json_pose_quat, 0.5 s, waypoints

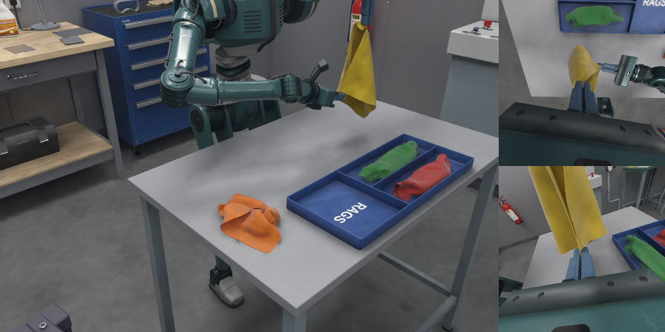R 425 14 170, 9 94 -33, 99 -11 -3, 2. L 442 88 384, 1 -1 -100, -22 -98 1, 3. Base. Camera 1201 -1049 665, -65 58 -49, 67 74 -2
{"right": {"position": [0.425, 0.014, 0.170], "rotation": [0.396, -0.612, -0.538, -0.423], "gripper": 0.002}, "left": {"position": [0.442, 0.088, 0.384], "rotation": [0.004, 0.994, -0.110, 0.004], "gripper": 0.003}, "base": [0.000, 0.000, 0.000]}

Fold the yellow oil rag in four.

{"right": {"position": [0.426, 0.010, 0.173], "rotation": [0.392, -0.614, -0.546, -0.414], "gripper": 0.000}, "left": {"position": [0.443, 0.090, 0.384], "rotation": [0.004, 0.996, -0.089, 0.004], "gripper": 0.000}}
